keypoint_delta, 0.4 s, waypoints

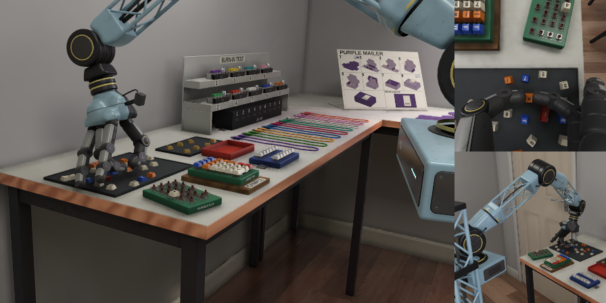R -207 317 1085, 33 93 -19, -53 1 -85, 11, tips 0 -19 158, 30 112 167, 0 15 160, -30 113 166. Camera 340, 1 24 97, 100 -4 0

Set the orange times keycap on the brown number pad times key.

R524487481494500487504499506t500501500i500505496m500498499r500498502
